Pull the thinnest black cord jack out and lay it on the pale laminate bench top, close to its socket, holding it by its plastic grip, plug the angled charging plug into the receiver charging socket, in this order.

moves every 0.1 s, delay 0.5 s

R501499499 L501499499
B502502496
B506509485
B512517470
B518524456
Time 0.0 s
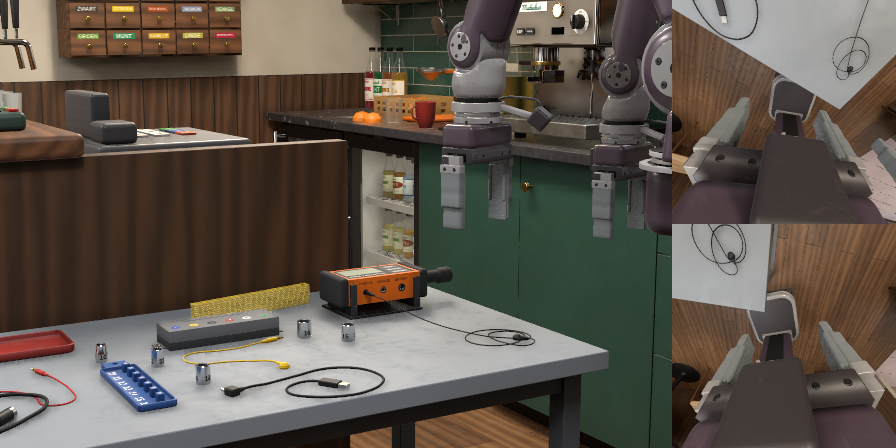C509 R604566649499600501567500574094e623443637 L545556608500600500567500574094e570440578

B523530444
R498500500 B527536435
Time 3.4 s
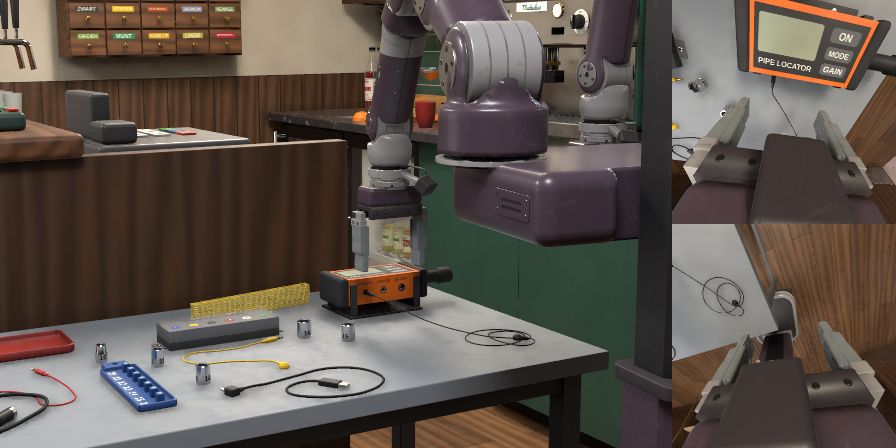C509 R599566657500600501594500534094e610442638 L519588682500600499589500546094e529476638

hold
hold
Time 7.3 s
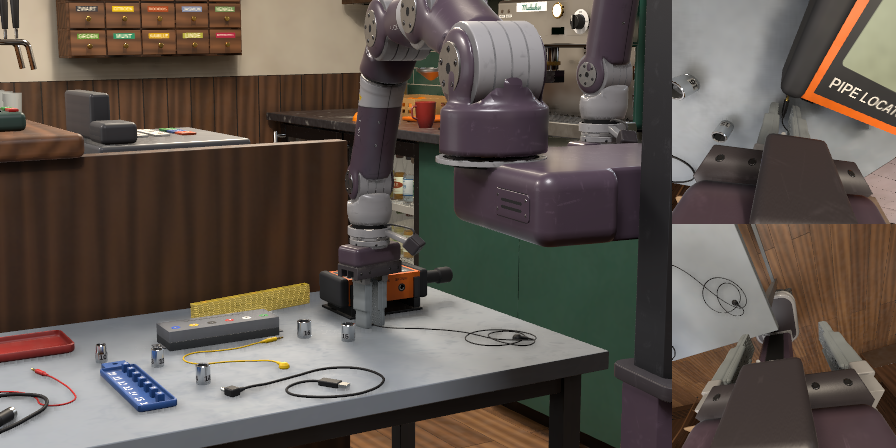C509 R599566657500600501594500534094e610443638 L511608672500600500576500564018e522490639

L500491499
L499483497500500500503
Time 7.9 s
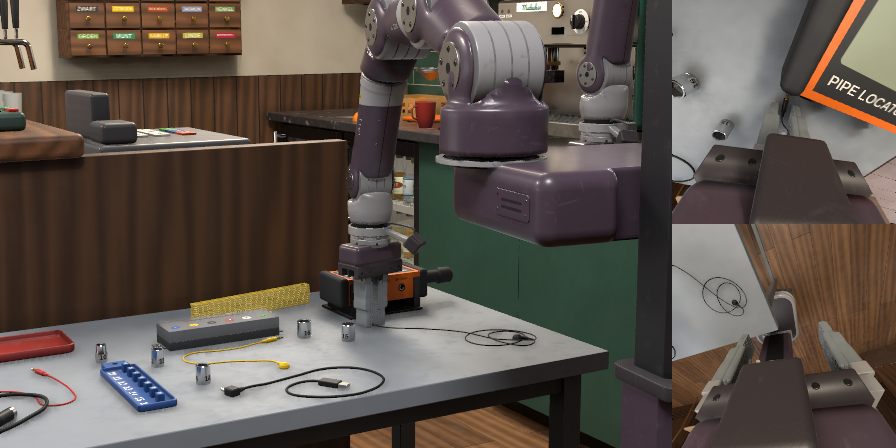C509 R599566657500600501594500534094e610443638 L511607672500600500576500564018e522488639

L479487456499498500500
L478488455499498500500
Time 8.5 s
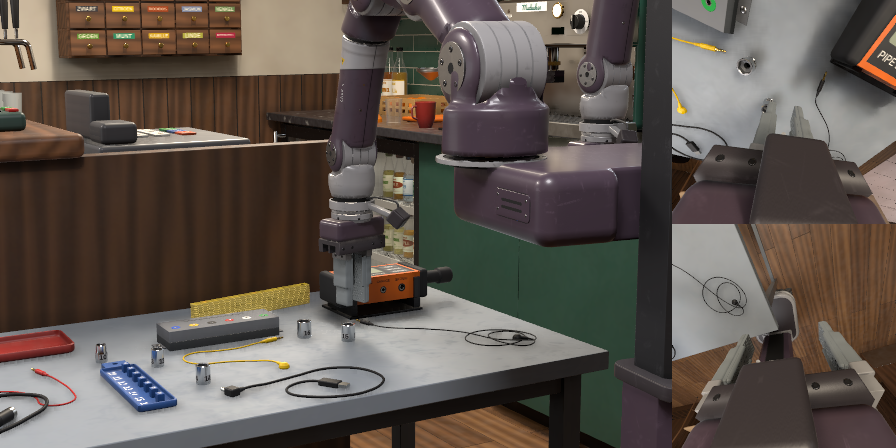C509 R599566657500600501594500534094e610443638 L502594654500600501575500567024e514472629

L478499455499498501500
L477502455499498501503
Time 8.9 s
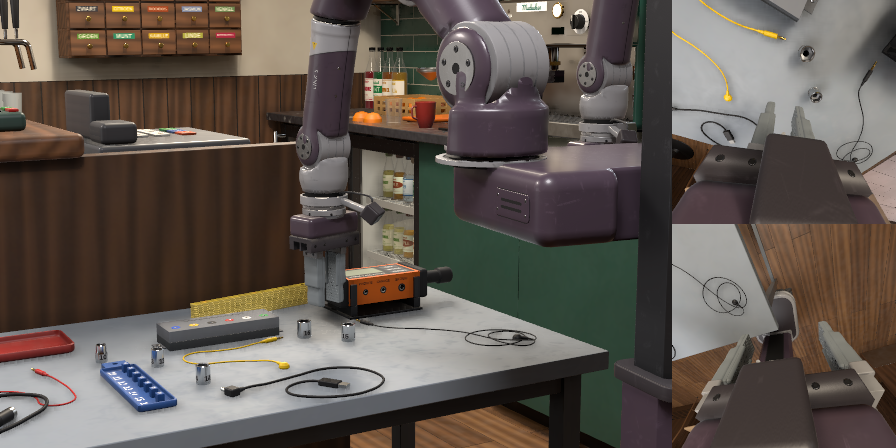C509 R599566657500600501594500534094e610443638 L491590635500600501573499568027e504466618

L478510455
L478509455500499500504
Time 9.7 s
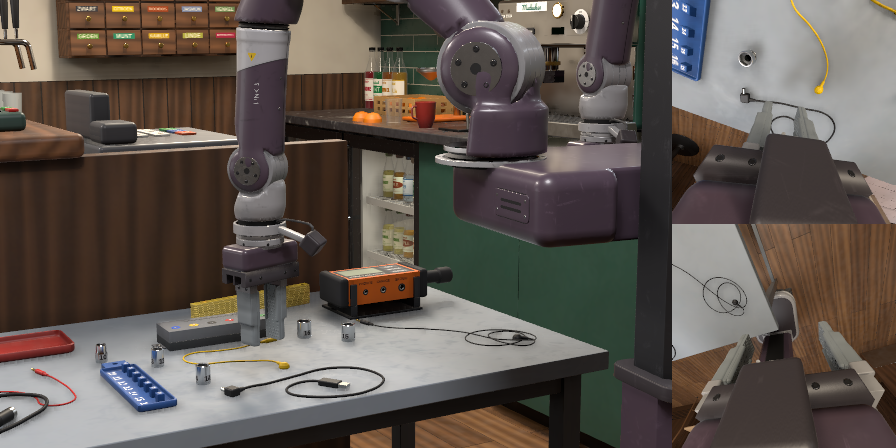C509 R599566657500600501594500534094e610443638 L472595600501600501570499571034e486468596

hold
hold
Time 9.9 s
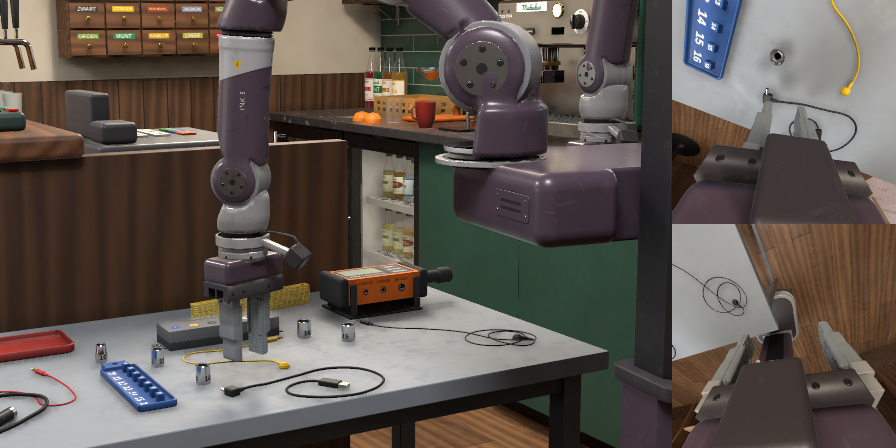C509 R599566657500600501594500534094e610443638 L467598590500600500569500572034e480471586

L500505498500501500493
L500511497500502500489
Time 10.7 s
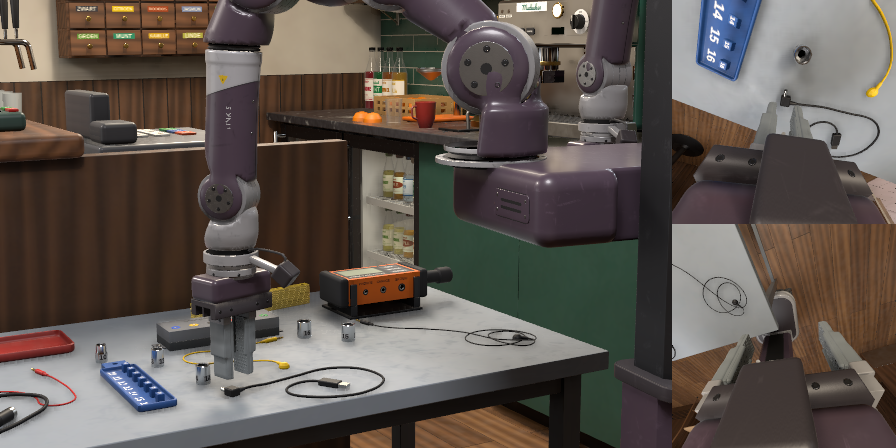C509 R599566657500600501594500534094e610443638 L465603586500600500570500571023e478476583

hold
L500501499500500500477
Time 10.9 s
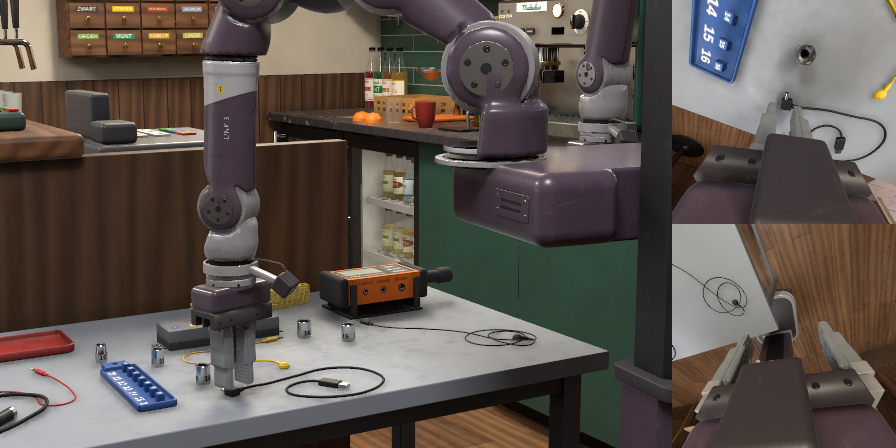C509 R599566657500600501594500534094e610443638 L465606585500600500571500571023e477479583

hold
hold
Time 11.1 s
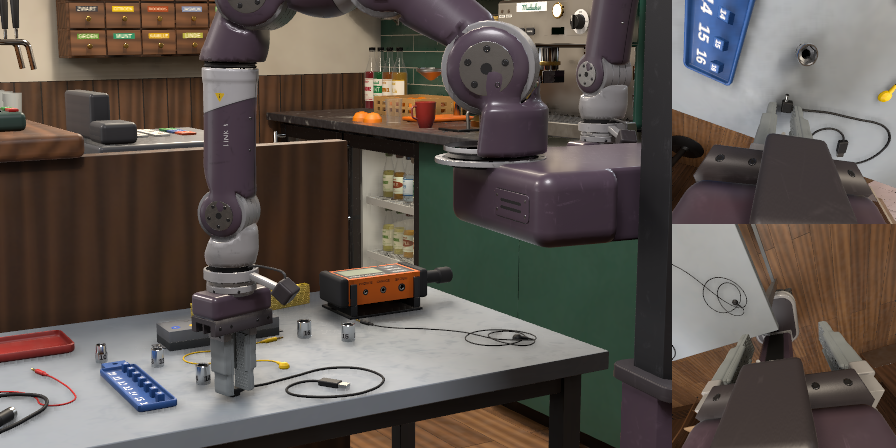C509 R599566657500600501594500534094e610443638 L465606585500600500571500571023e476480583

hold
hold
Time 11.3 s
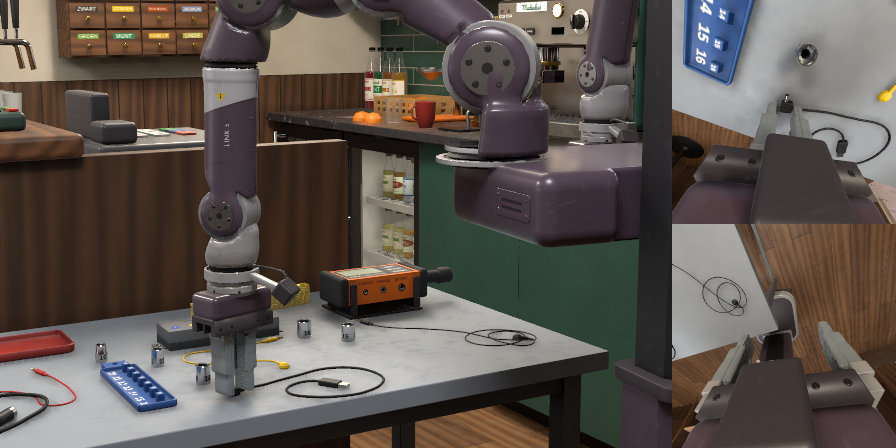C509 R599566657500600501594500534094e610443638 L465606585500600500571500571023e476480583

hold
L501492500500500500500
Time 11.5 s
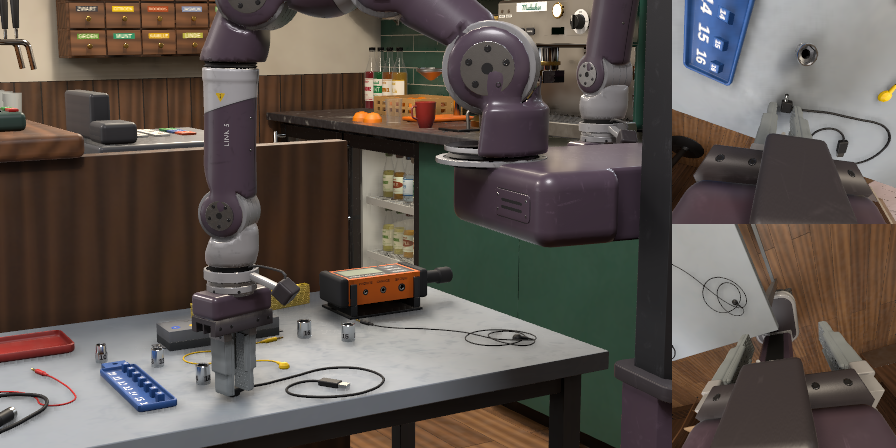C509 R599566657500600501594500534094e610443638 L465606585500600500571500571015e476480583

L503482501
L508469504
L515460510500501500500
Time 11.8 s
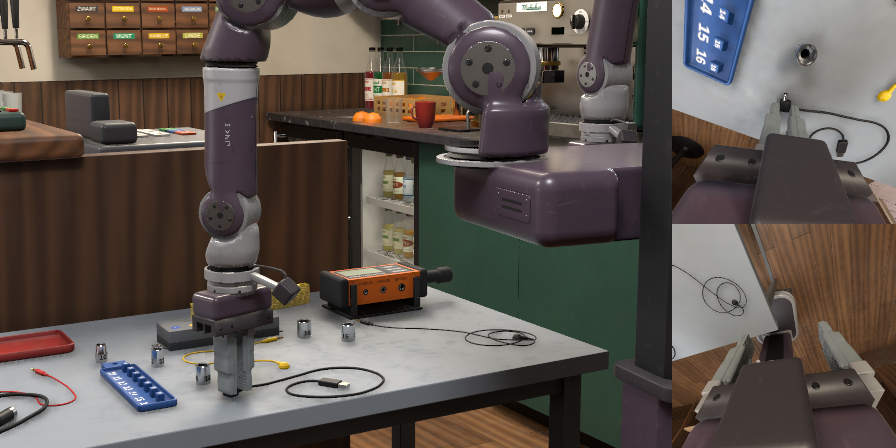C509 R599566657500600501594500534094e610443638 L465606585500600500571500571014e476480583

L524459519500503500500
L530464528500504499500
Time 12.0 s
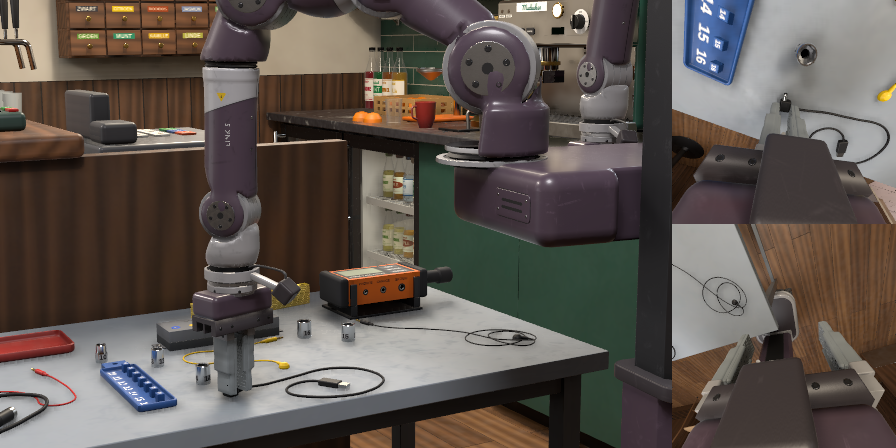C509 R599566657500600501594500534094e610443638 L466606585500600500571500571014e476480583

L533470533500504499500
L534475534501504499500
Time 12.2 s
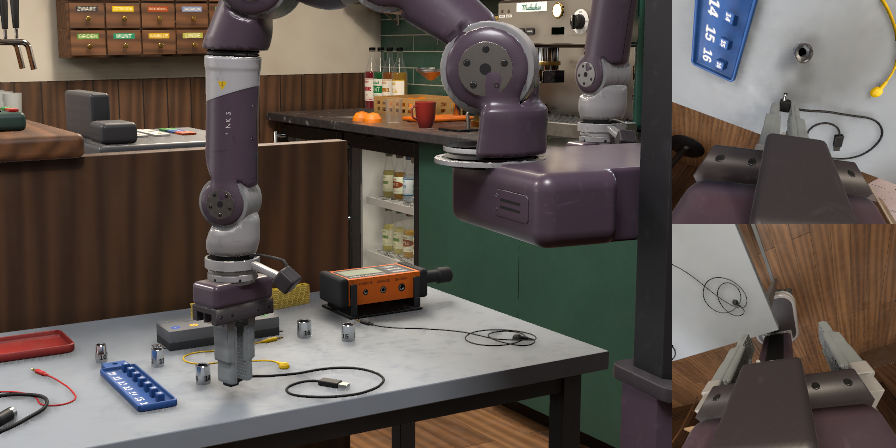C509 R598566657500600501594500534094e610443638 L466599586500600500571500571014e479472584

L536481537501504499500
L537487538500504499500
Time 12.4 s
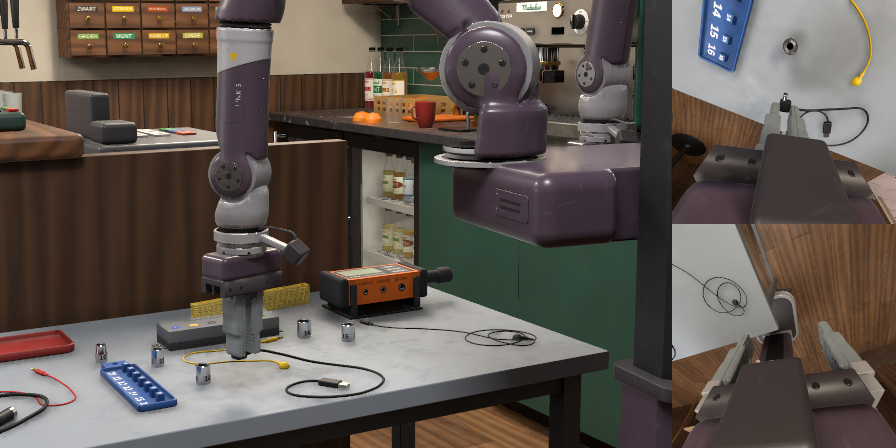C509 R599566657500600501594500534094e610443638 L471590590499600500572501569014e485464586

L538493540500504500500
L539499541501504500500
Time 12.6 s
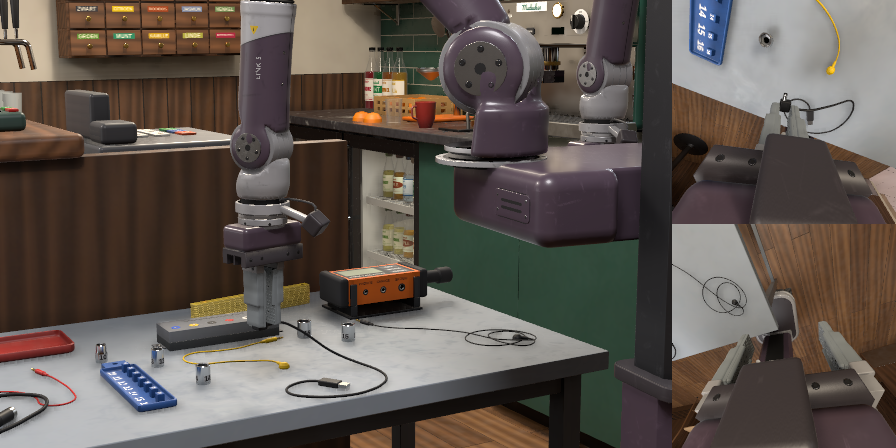C509 R599566657500600501594500534094e610443638 L476585595499600500574501568014e488460589

L539504540501504499500
L539506540501504499500
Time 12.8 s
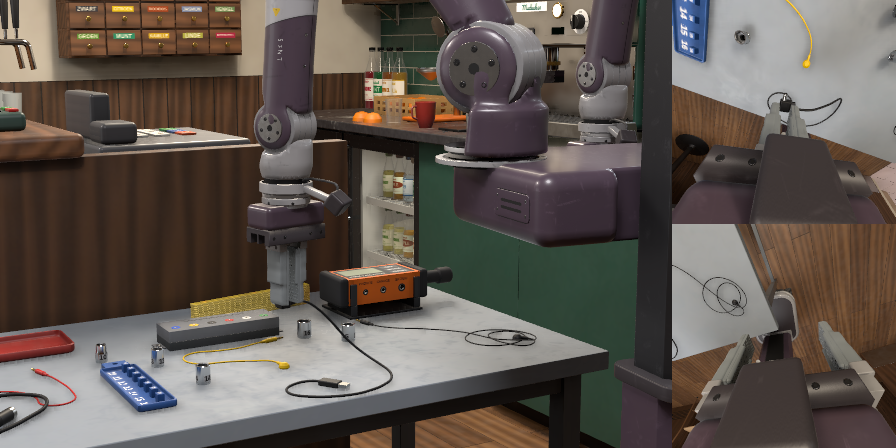C509 R599566657500600501594500534094e610443638 L484580603499600500576500565014e495455594

L537508541501504499500
L535509542501504499500
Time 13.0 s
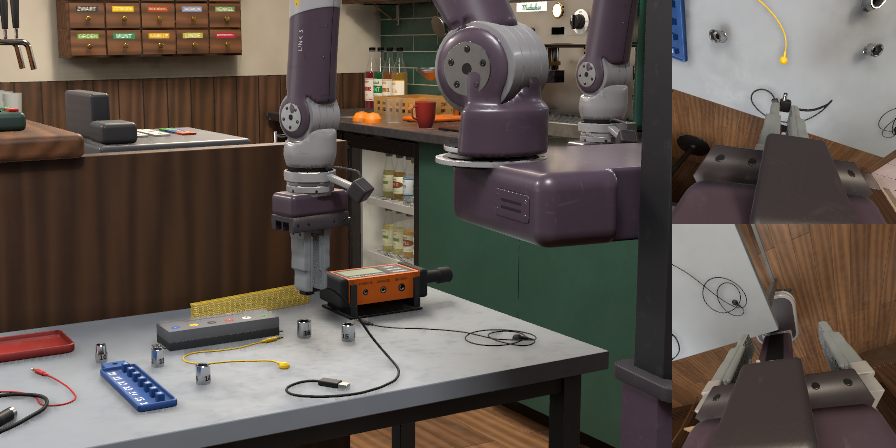C509 R599566657500600501594500534094e610443638 L494578613499600499578501562014e506452603

L530510544501504499500
L526512546501504500500
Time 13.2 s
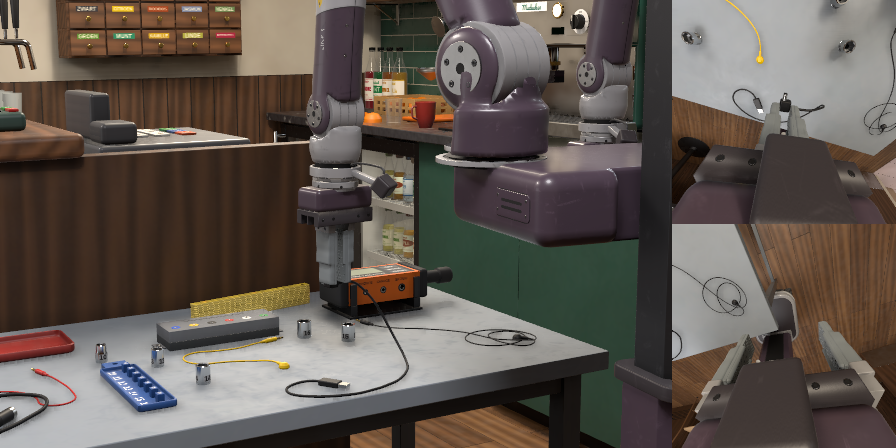C509 R599566657500600501594500534094e610443638 L500578620499600500579501561014e509452607

L519513546501503500500
L513514546502503499500
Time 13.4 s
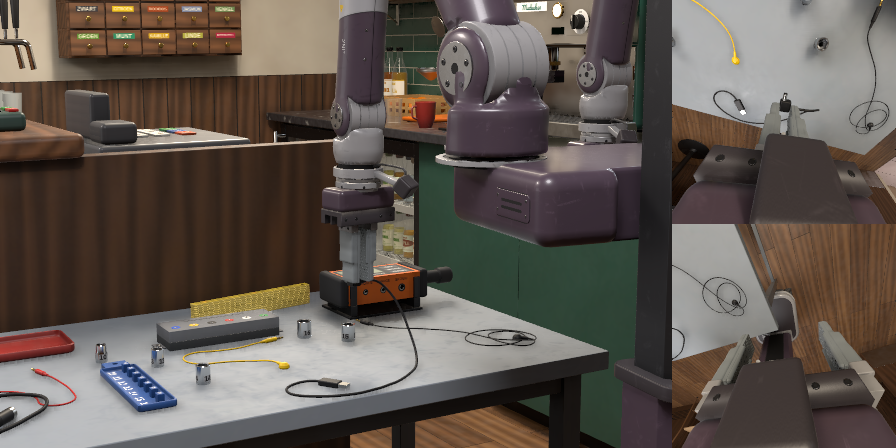C509 R599566657500600501594500534094e610443638 L508580628499600500581501558014e515453613

L508515546502503499500
L505515546501503500500
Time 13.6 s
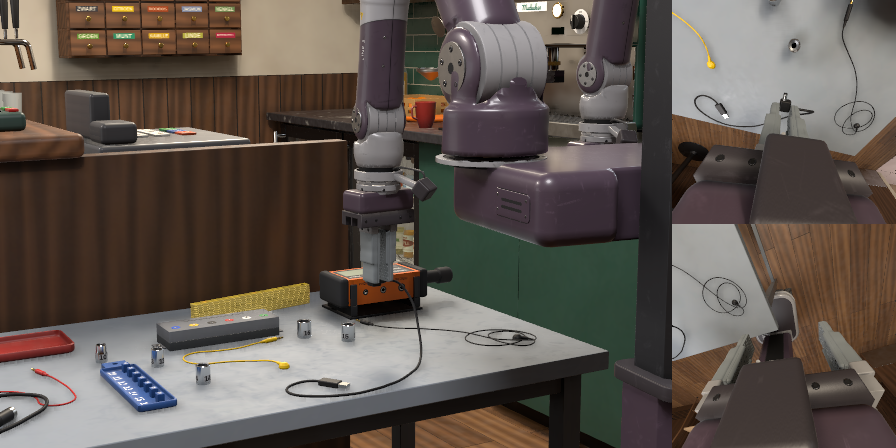C509 R599566657500600501594500534094e610443638 L516583640499600499583501555014e524458622

L503515545501503500500
L502514543501503500500
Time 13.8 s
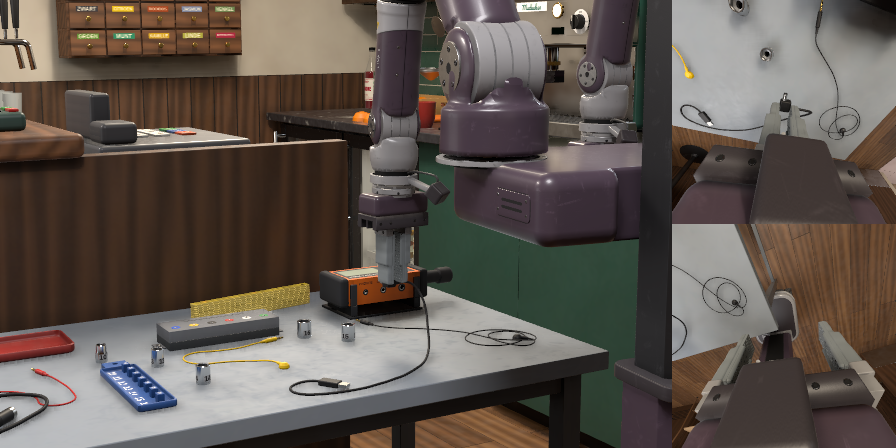C509 R599566657500600501594500534094e610443638 L521586650499600499585501553014e528462628

L499511534502502500500
L496507524502501500500
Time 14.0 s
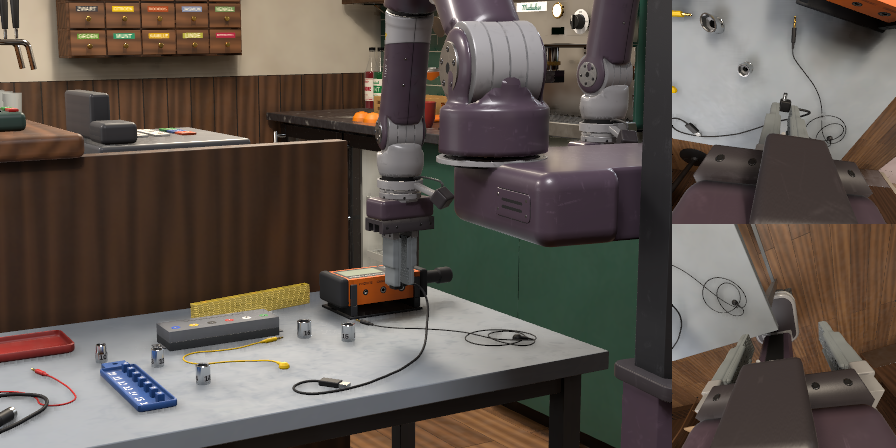C509 R599566657500600501594500534094e610443638 L522588657499600500586501552014e529465630

L494504518
L494502514
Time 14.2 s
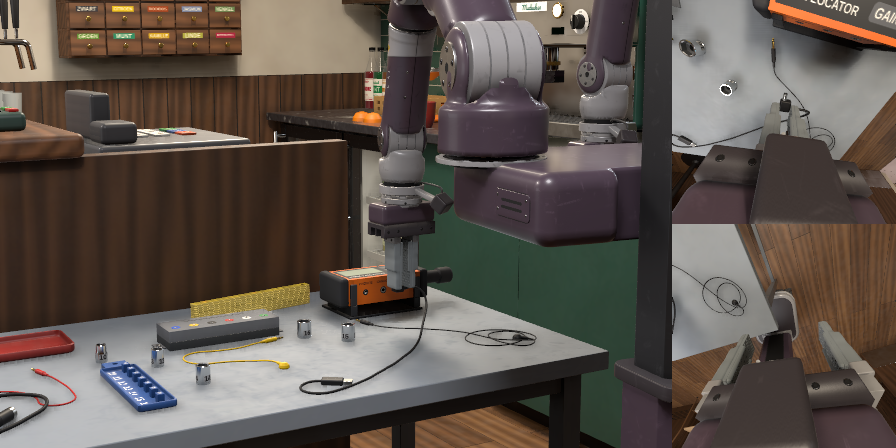C509 R599566657500600501594500534094e610442638 L523593670499600499587501549014e531474636

L496501508
hold
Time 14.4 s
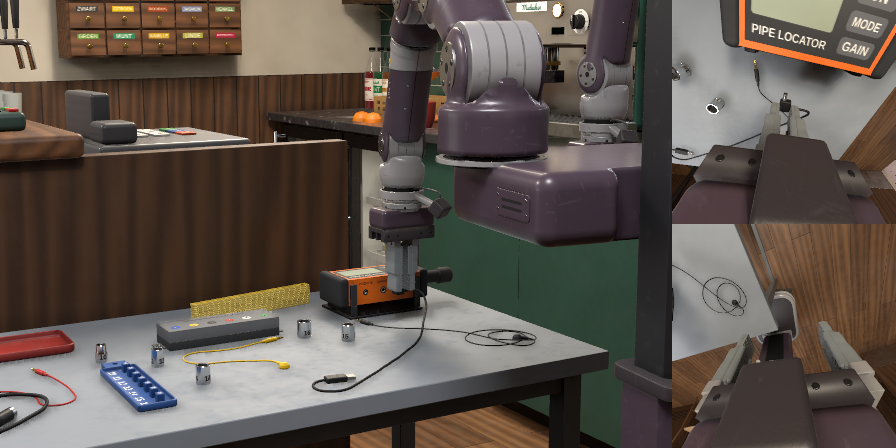C509 R599566657500600501594500534094e610442638 L523596678499600500588501548014e531480639

hold
L500499499
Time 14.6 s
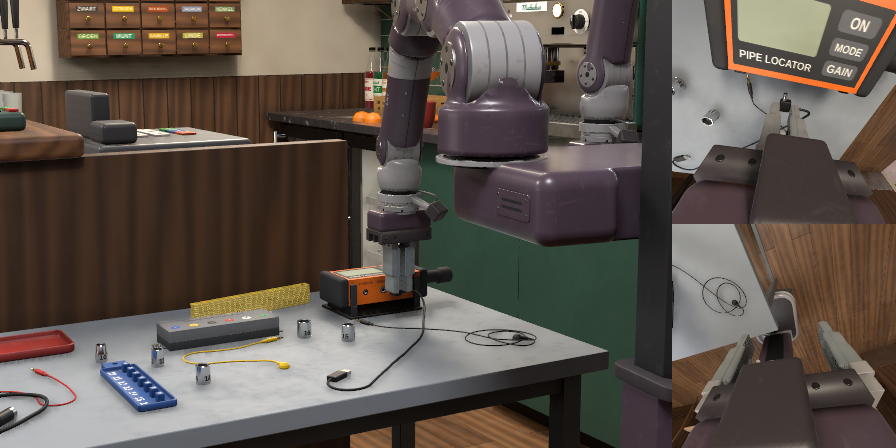C509 R599566657500600501594500534094e610442638 L523596681499600500588500548014e531481640

hold
L499499501
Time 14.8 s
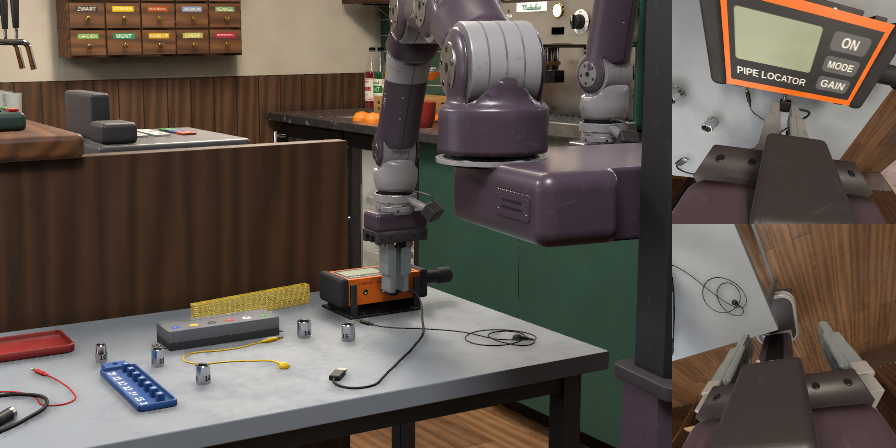C509 R599566657500600501594500534094e610442638 L521597684499600501588500547014e530485641

L498499502
L498500502
L498499503
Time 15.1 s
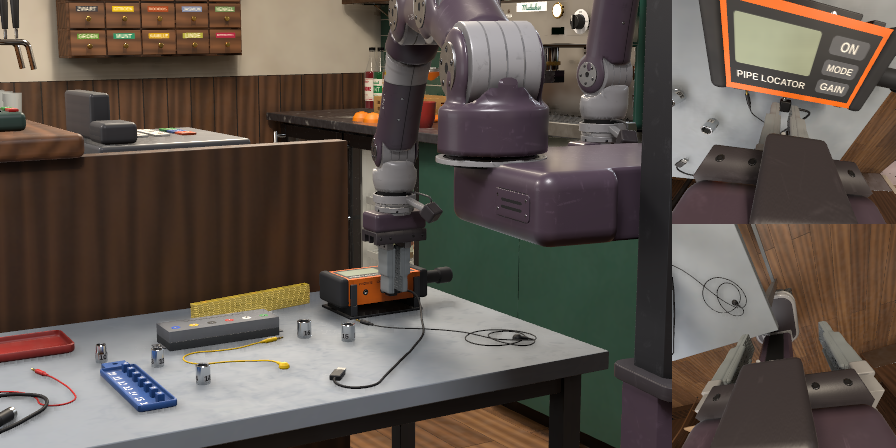C509 R599566657500600501594500534094e610442638 L521597684499600501588500548014e530485641

L498498504
L498498505
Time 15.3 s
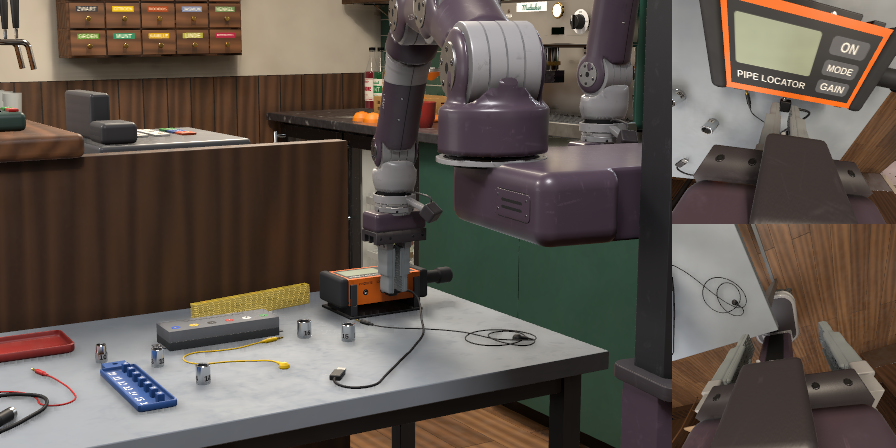C509 R599566657500600501594500534094e610442638 L521597684499600501588500548014e530485641

hold
L497499505
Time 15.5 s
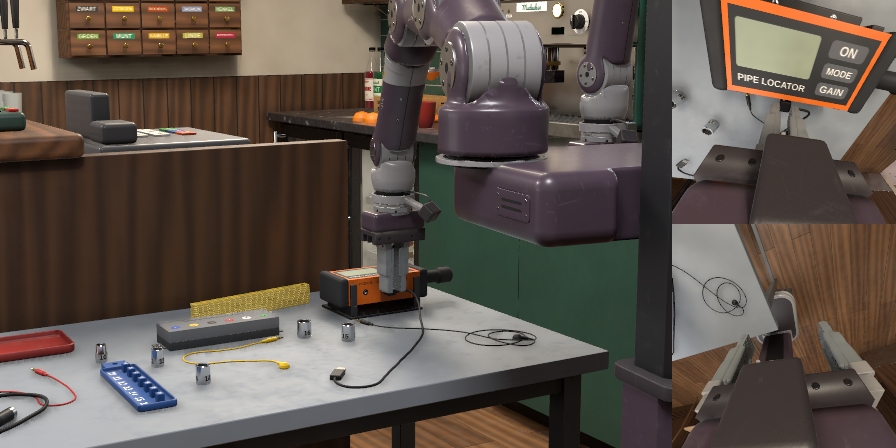C509 R599566657500600501594500534094e610442638 L520597685499600501588500548014e530485641

hold
hold
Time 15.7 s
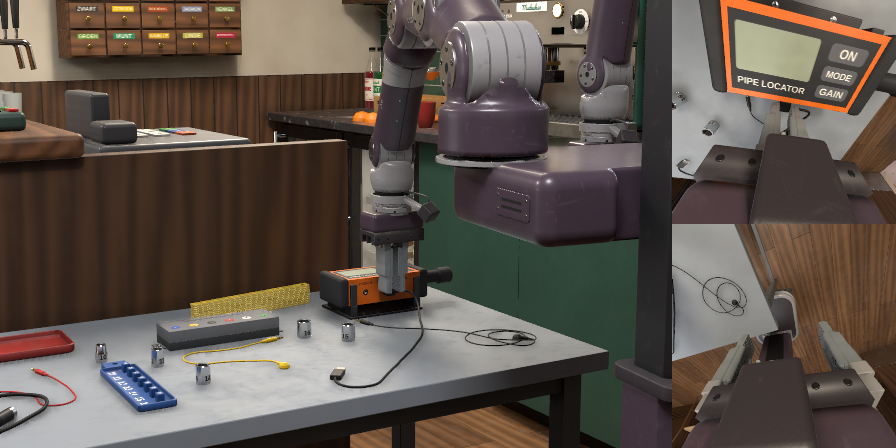C509 R599566657500600501594500534094e610442638 L520597685500600500588500548014e530486641

L500499501
L502498498
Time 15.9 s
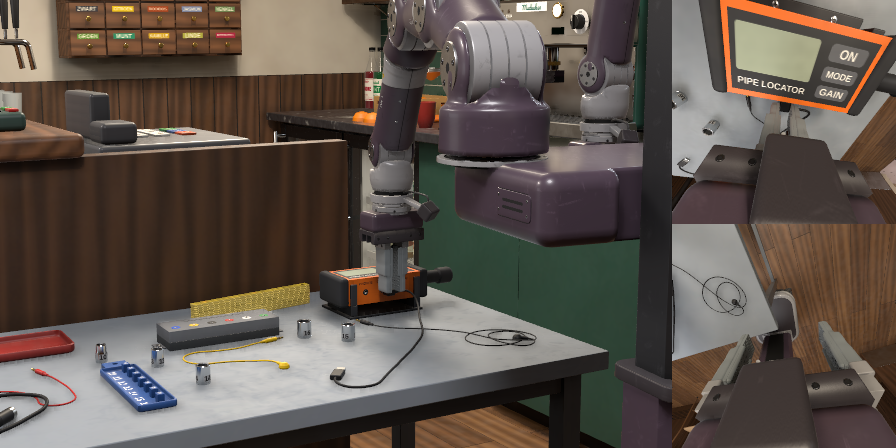C509 R599566657500600501594500534094e610443638 L520597685500600499588500548014e530487641

L503498498
L502499499500501500500
L500498500
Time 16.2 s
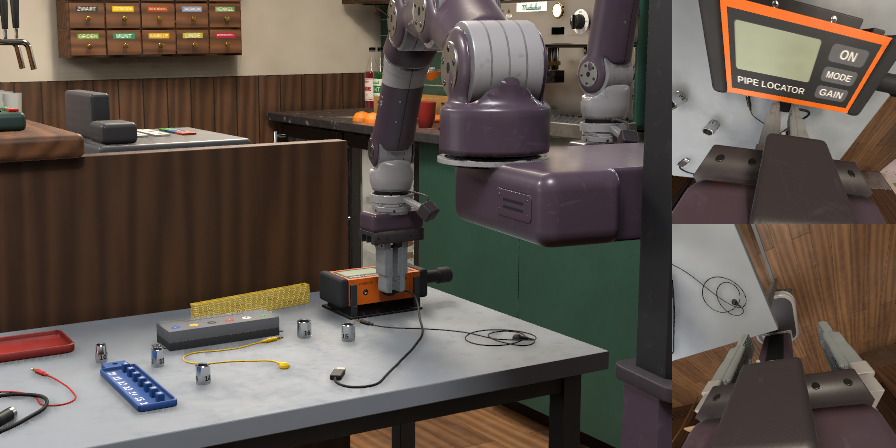C509 R599566657500600501594500534094e610443638 L520597685500600499588500548014e530487641

L498498501
L498499503
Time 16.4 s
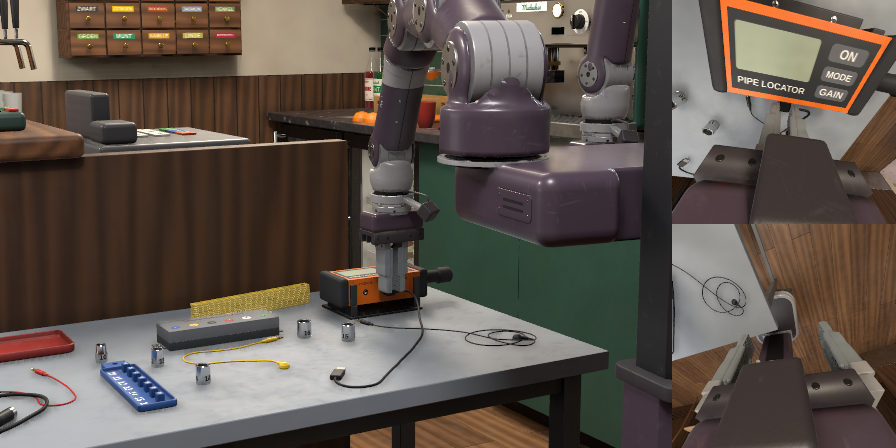C509 R599566657500600501594500534094e610443638 L520597685500600500588500548014e530486641

L497499504
L498499503
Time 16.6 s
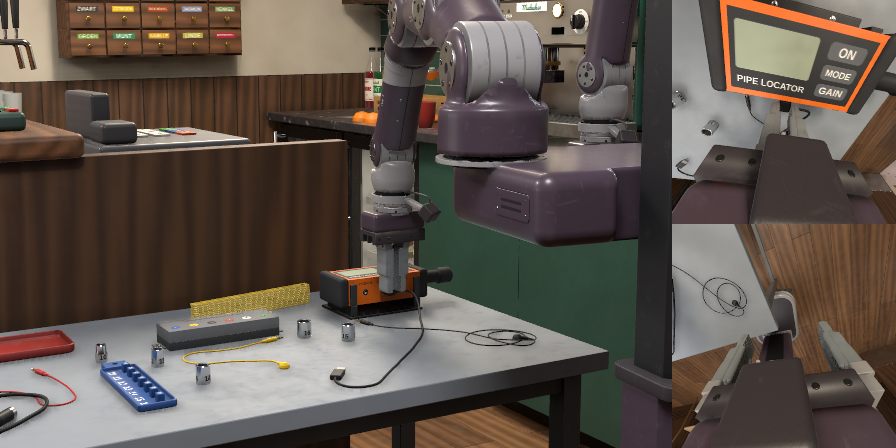C509 R599566657500600501594500534094e610443638 L521597685499600501588500547014e530485641

hold
hold
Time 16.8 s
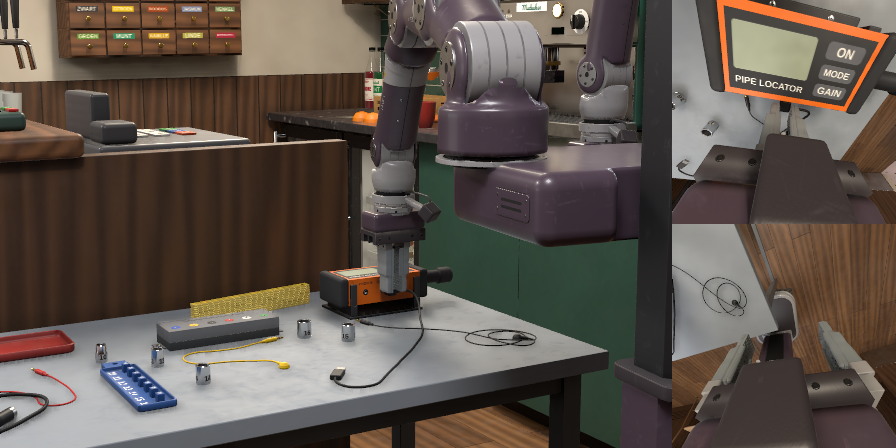C509 R599566657500600501594500534094e610442638 L521597685499600501588500547014e530485641

L497499505
L496499507
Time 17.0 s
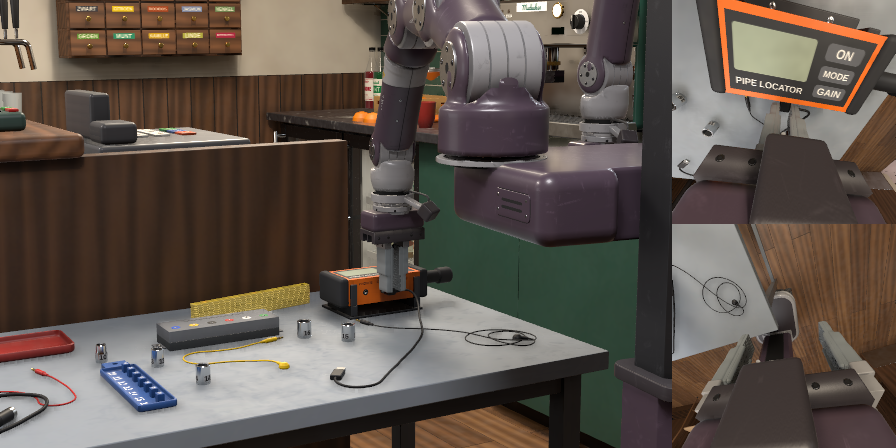C509 R599566657500600501594500534094e610443638 L520597686500600500588500547014e530486641

L495499508
L494499509
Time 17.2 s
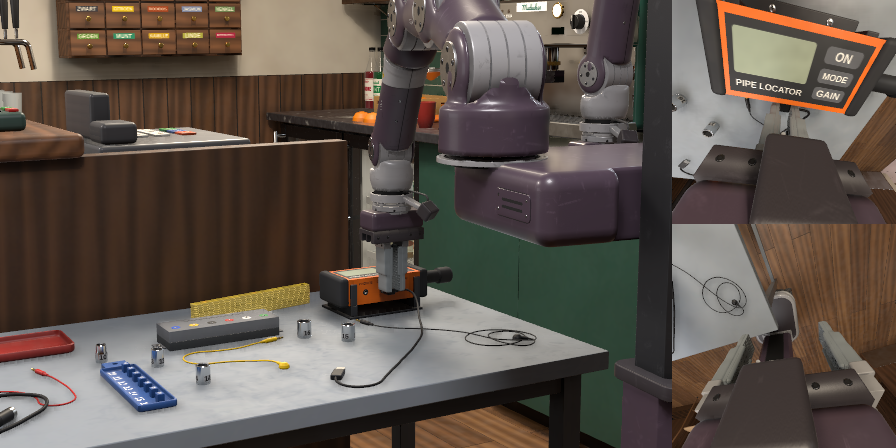C509 R599566657500600501594500534094e610443638 L520597686500600500588500547014e530487641

hold
hold
